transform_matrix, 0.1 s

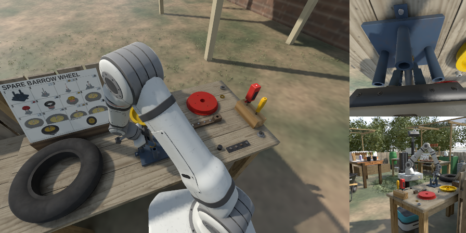R 433 207 74, 11 -49 -86, 98 22 1, 23. Base. Head -7 49. Camera 1 140 757, 65 -8 -75, -13 -99 0
matrix: -0.184 0.976 0.114 0.433 0.845 0.217 -0.489 0.207 -0.503 0.007 -0.865 0.074; gripper: 0.023
base: 0.000 0.000 0.000
head: -0.128 0.854

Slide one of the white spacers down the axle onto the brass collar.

matrix: -0.184 0.976 0.117 0.433 0.846 0.217 -0.487 0.208 -0.501 0.009 -0.866 0.067; gripper: 0.017
